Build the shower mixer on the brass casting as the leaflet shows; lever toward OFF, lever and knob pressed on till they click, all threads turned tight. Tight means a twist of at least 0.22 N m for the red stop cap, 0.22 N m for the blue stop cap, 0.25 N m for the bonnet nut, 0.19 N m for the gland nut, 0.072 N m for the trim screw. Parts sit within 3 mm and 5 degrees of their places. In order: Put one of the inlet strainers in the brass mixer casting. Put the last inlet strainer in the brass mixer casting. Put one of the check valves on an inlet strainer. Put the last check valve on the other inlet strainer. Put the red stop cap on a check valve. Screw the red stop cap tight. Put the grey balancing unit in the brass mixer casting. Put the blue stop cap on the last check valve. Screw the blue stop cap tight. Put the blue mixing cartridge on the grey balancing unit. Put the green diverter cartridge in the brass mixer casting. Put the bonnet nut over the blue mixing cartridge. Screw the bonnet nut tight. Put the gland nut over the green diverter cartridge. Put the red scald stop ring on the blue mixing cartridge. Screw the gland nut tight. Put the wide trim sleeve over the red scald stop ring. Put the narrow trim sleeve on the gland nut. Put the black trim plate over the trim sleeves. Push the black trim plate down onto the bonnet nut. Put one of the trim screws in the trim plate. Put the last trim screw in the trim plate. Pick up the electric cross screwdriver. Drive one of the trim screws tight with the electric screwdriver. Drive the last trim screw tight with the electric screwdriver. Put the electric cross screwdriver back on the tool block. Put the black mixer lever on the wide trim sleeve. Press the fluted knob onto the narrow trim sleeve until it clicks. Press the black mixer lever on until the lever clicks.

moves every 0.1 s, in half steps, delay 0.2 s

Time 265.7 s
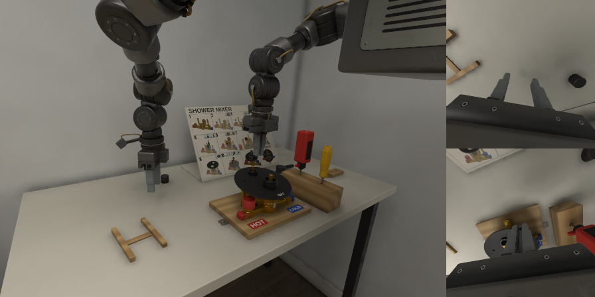C517 R531564437500600501586500551008e579461460 L451588419500600500505500600044e459478372

R457490400500466500500
R463510413500472500500 L500500500
R469530433500478500500
R483538463e480540466
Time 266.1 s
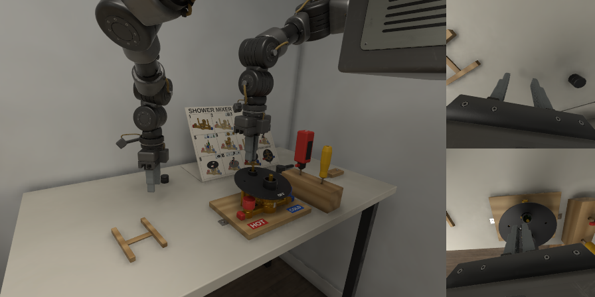C517 R522562417500600500571500570008e567460447 L451588419500600500505500600044e459478372

R495530487e496536488
R502518501e506524502
hold
hold
